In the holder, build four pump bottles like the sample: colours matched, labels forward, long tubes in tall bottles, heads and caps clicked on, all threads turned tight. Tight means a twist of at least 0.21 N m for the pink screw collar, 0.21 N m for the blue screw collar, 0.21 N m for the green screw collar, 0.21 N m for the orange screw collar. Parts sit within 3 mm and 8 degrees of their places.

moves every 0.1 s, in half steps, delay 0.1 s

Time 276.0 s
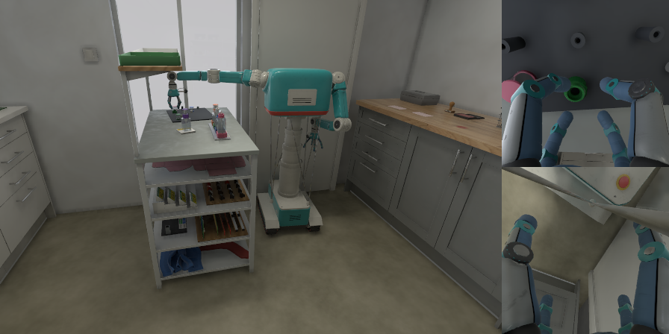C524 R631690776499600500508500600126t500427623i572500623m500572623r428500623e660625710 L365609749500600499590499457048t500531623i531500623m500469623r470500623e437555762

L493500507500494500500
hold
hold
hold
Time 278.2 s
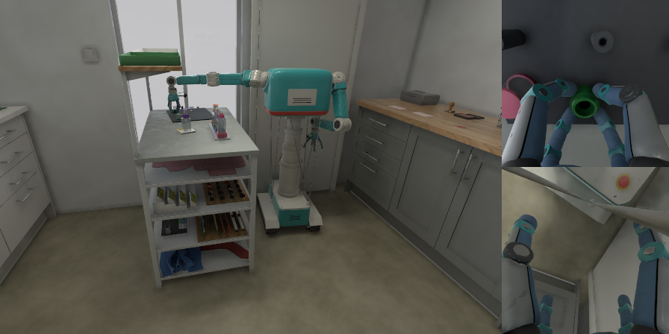C524 R631690776499600500508500600126t500427623i572500623m500572623r428500623e660625710 L364617751500600499593499462029t500521623i522500623m500478623r478500623e436560758

L502494498t500483491i473500485m500525486r527500485
L507478493500496500500i474500486
L518460484500492502500r525500486
L538450465500482502500
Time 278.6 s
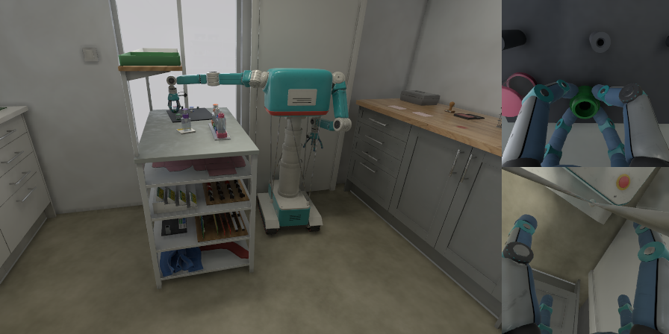C524 R631690776499600500508500600126t500427623i572500623m500572623r428500623e660625710 L364615750500600499593499463026t500519622i520500622m500480622r480500622e436559759

L555448449500474500500
L568446436500466500500e525478555
L577446427500462502500
L580446423500460502500
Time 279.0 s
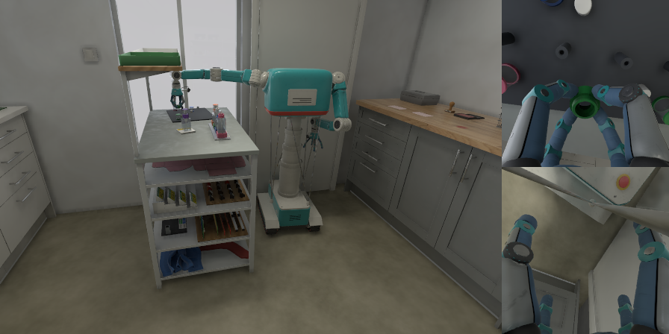C524 R631690776499600500508500600126t500427623i572500623m500572623r428500623e660625710 L375604740499600499598501481026t500519622i520500622m500480622r480500622e441553772

L580446419500458500500
L580450417500458498500
L580452419502456498500
L580454417500456500500
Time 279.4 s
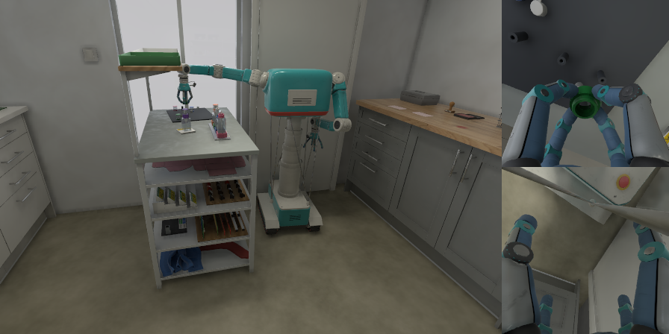C524 R631690776499600500508500600126t500427623i572500623m500572623r428500623e660625710 L392593723498600499599502511026t500519622i520500622m500480622r480500622e443548776

L579456415500454500500e491470473
L579460415500454498500e488466463
L581464413500452496500
L579468411500450496500
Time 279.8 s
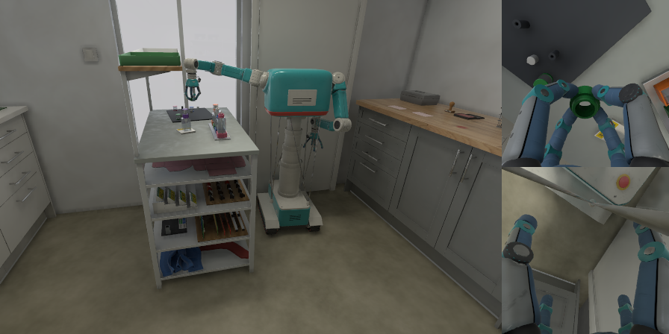C524 R631690776499600500508500600126t500427623i572500623m500572623r428500623e660625710 L410584706498600500590502544026t500519622i520500622m500480622r480500622e441542770

L579470411500450496500
L581472411500452496500
L581476411500452498500
L581484411500450498500
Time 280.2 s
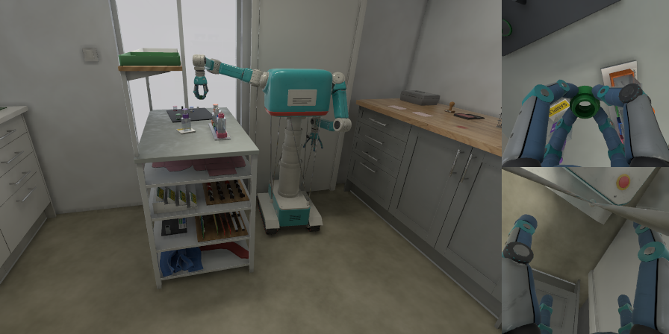C524 R631690776499600500508500600126t500427623i572500623m500572623r428500623e660625710 L427578686500600500567500574026t500519622i520500622m500480622r480500622e437539757

L581492409500450498500
L579502411500450500500
L577508415498452500500
L565510430498460500500
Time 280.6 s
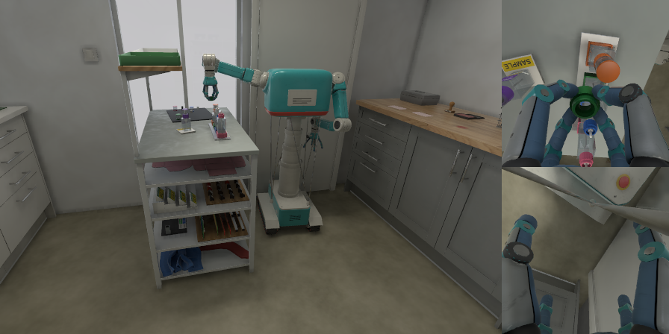C524 R631690776499600500508500600126t500427623i572500623m500572623r428500623e660625710 L445576667501600501535499594026t500519622i520500622m500480622r480500622e436534738

L547508448498470500500
L525506472498484500500
L509502491498494500500
hold
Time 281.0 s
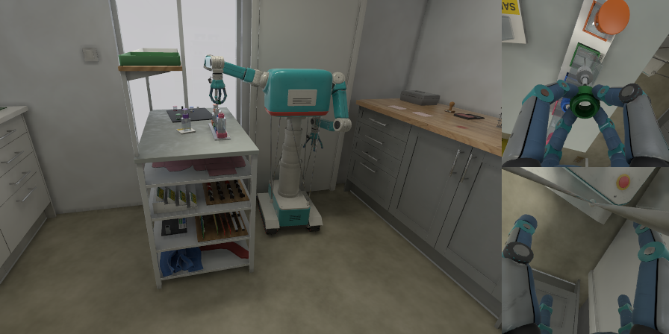C524 R631690776499600500508500600126t500427623i572500623m500572623r428500623e660625710 L456579655500600500513500599026t500519622i520500622m500480622r480500622e438532726

hold
L491508509i475500487m501523487
L484518519
L486526517502500498500m501523487
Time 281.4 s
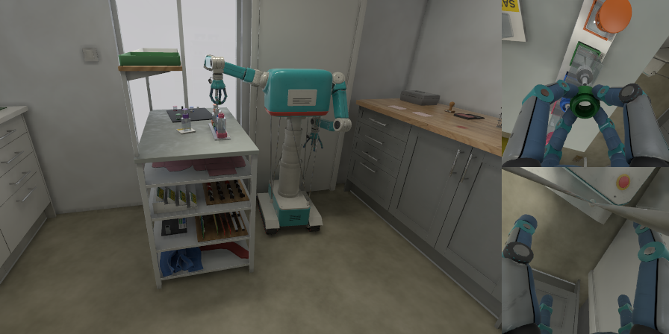C524 R631690776499600500508500600126t500427623i572500623m500572623r428500623e660625710 L455580656500600500512500599026t500519622i520500623m500480622r480500622e438532726

L495528508m501523487
L500526502m501523487
L500520502m501523487
L498510502m501523487
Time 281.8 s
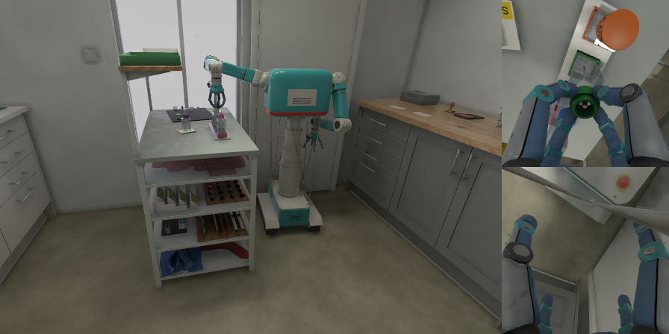C524 R631690776499600500508500600126t500427623i572500623m500572623r428500623e660625710 L454586658501600501512499599026t500519622i520500623m500480622r480500622e437533729

L500502500m501523487
L500502500m502523487
Lm502523487
L500502500500506500500i476500487m502523488
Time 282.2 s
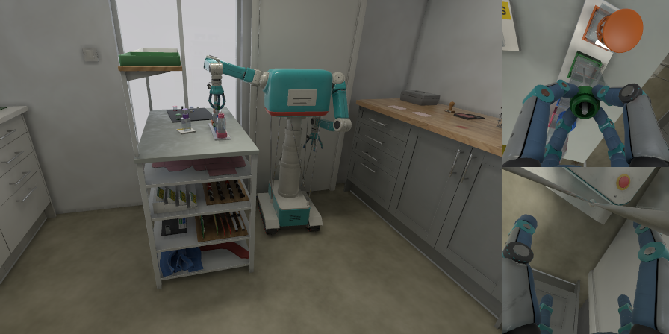C524 R631690776499600500508500600126t500427623i572500623m500572623r428500623e660625710 L453587658501600500512499599026t500519622i520500623m500480622r480500622e437533729

L500502500500532500500m502523488
L500502500500564500500m502522488r524500487
L500502500500592500500m502522488
L500502500500610500500m502522488
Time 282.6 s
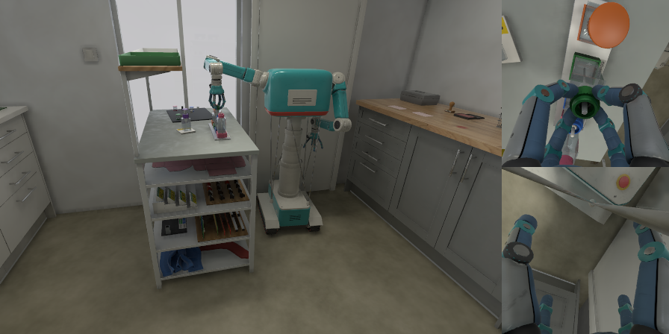C524 R631690776499600500508500600126t500427623i572500623m500572623r428500623e660625710 L453587658501600500535500594026t500519622i520500623m500480622r480500622e437532729

L498502500500618500500m502522488
L498502500500620498500m502522488
L500502500500620498500m502522488
L500502502500620500500m502522489
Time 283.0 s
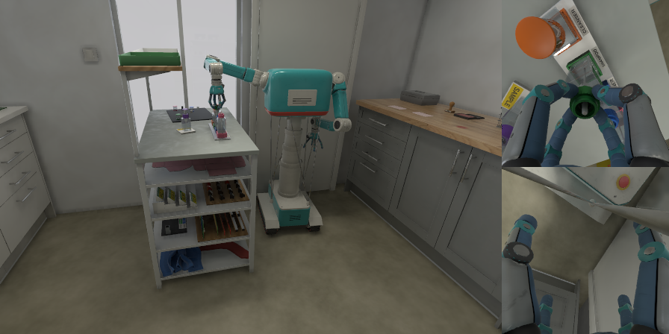C524 R631690776499600500508500600126t500427623i572500623m500572623r428500623e660625710 L453587658501600499593499537026t500519622i520500623m500480622r480500622e437532730

L500502502502622500500m502522489
L500502502502622500500m502522489
L500502500500620500500m502522488
L500502500500620500500m502522488
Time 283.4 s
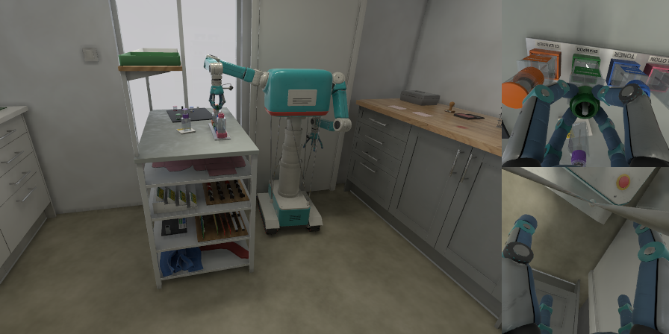C524 R631690776499600500508500600126t500427623i572500623m500572623r428500623e660625710 L453587658501600499587499451026t500519622i520500623m500480622r480500622e438532730

L500502502500620500500m502522488
L500502502500620500500i477500488m502522488
L500502502502620500500m502522488
L500502502502620500500m502522488
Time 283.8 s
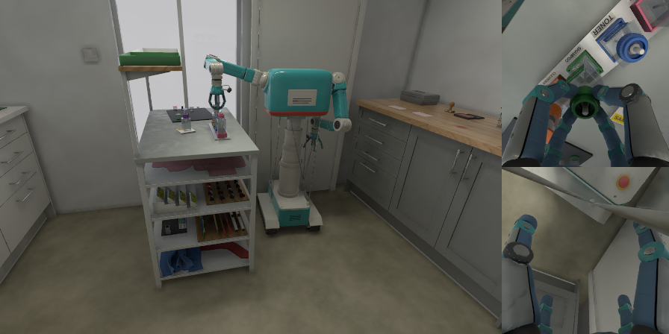C524 R631690776499600500508500600126t500427623i572500623m500572623r428500623e660625710 L453587658500600498518498402026t500519622i520500623m500480622r480500622e438531730

L502502500500620500500m502522488
L502502500500620500500i476500488m502522488
L500502502500620500500m502522488e498506496
L500502502502620500500m502522488
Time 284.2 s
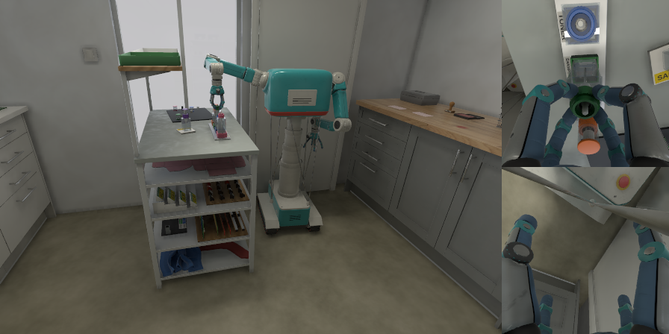C524 R631690776499600500508500600126t500427623i572500623m500572623r428500623e660625710 L453587658499600499435499424026t500519622i520500623m500480622r480500622e438531729

L500502500502620500500m503522488
L502502500502620500500m503522488
L502502500500620500500m503522489
L500502500500618500500t500485492i477500488m503522489
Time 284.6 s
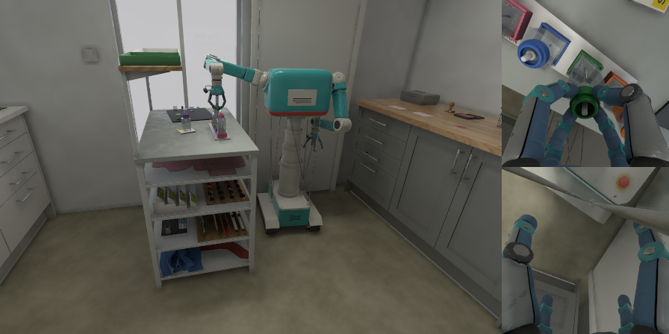C524 R631690776499600500508500600126t500427623i572500623m500572623r428500623e660625710 L453587658499600500400499501026t500519622i520500623m500480622r480500622e438531729

L500502502500604500500m503522489
L500502500502582500500t500489494i482500491m502517492r518500491
L500500500502550500500t500496499i493500498m501506498r506500498
L502498500500514500500t500501500i501500500m500499500r499500500
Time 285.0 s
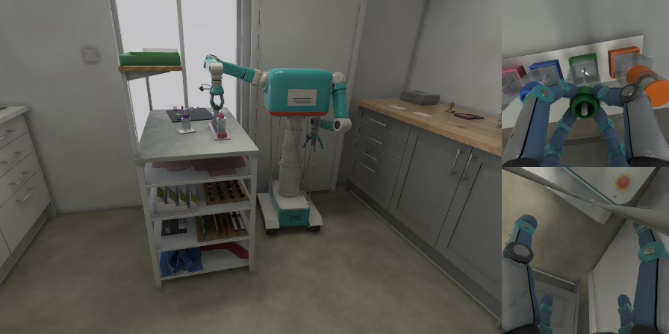C524 R631690776499600500508500600126t500427623i572500623m500572623r428500623e660625710 L453587658500600500428500569026t500519622i520500623m500479622r480500622e438531729

L502496500500472500500t500502500i502500500m500498500r498500500
L500498500500436498500t500503500i503500500m500497500r497500500
L500498500500408498500t500504500i503500500m500497500r496500500
L500498502500390500500i503500500m500497500r497500500
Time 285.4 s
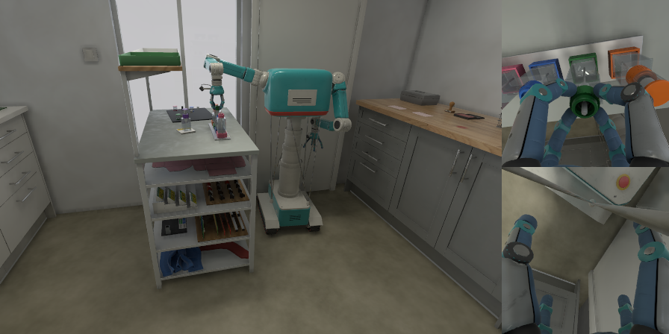C524 R631690776499600500508500600126t500427623i572500623m500572623r428500623e660625710 L453587658500600501418500557032t500522622i523500623m500477622r478500623e438531729

L500498500500382500500t500501500m500499500
L500498500500382500500t500501500i502500500m500499500r498500500
L500498500500382500500t500502500i502500500m500499500r498500500
L500496500500380500500
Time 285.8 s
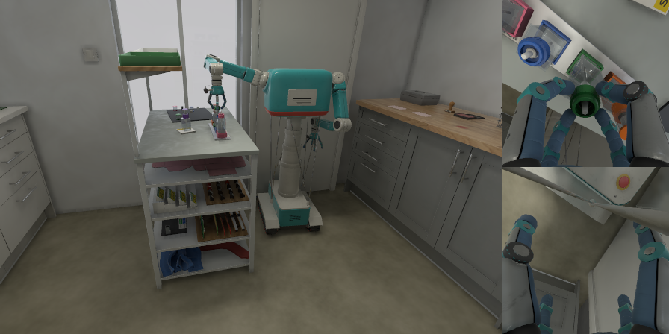C524 R631690776499600500508500600126t500427623i572500623m500572623r428500623e660625710 L453587658500600500403500477036t500525623i526500623m500475623r475500623e438531729

L500498500500380498500
L500498500500382498500m500499501
L500498500500382498500
L500498500500380500500
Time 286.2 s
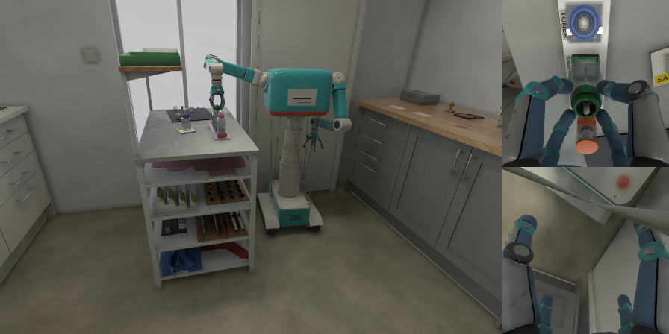C524 R631690776499600500508500600126t500427623i572500623m500572623r428500623e660625710 L453587658500600500457500410039t500527623i527500623m500474623r473500623e438531729

L500498500500380500500
L500498500500382500500
L500498500500382498500e498508500
L500498500500380498500
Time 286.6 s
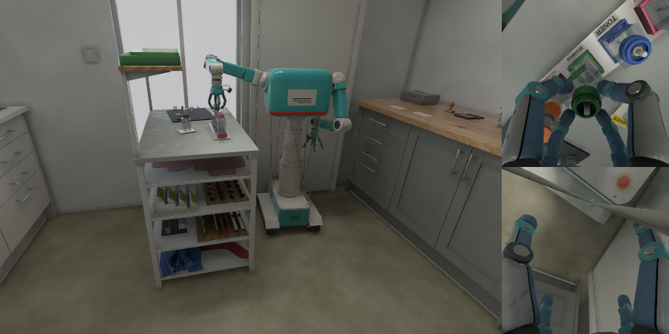C524 R631690776499600500508500600126t500427623i572500623m500572623r428500623e660625710 L453587658500600500542500409040t500527623i527500623m500473624r473500623e438531729

L500498500500380500500
L500498500500382500500
L500498500500382500500
L500498500500382500500
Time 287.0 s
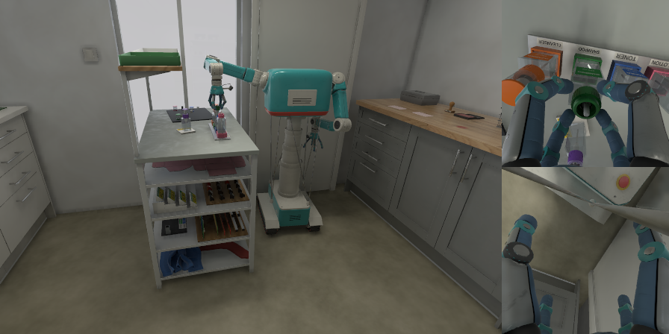C524 R631690776499600500508500600126t500427623i572500623m500572623r428500623e660625710 L453587658500600500597500475040t500527623i527500623m500473624r473500623e438532729

L500498500500380500500
L500498500500380500500
L500498500500382500500
L500498500500384500500t500497501i495500500m500505500r504500500
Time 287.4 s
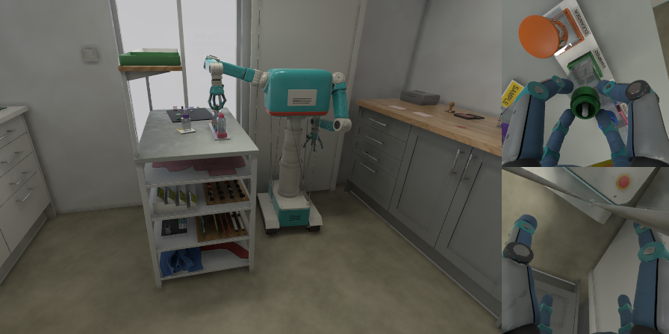C524 R631690776499600500508500600126t500427623i572500623m500572623r428500623e660625710 L453587658500600500573500568040t500527623i527500623m500473624r473500623e438532729

L500498500500398500500t500496501m500506500
L500498500500420500500t500496500i495500499m500506499r505500500
L500498500500454500500t500497500i498500500m500502500r502500500
L500498500500482500500t500494498i492500497m500508497r507500498
